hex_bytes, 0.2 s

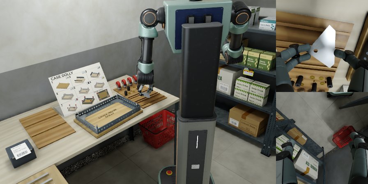R 584 673 1729, 0 100 0, -100 0 0, 126, tips 0 -75 146, 12 74 147, -12 74 147. L 12 827 1562, 0 100 0, -74 0 -67, 49, tips 0 35 132, 12 -32 131, -12 -32 131. Base. Camera 895, -3 46 89, 100 6 0

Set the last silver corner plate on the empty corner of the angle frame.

8008008008008008000008008008008008008008008008008AEA5678D8017F6B8BB918008008008008008008007F4805800800800
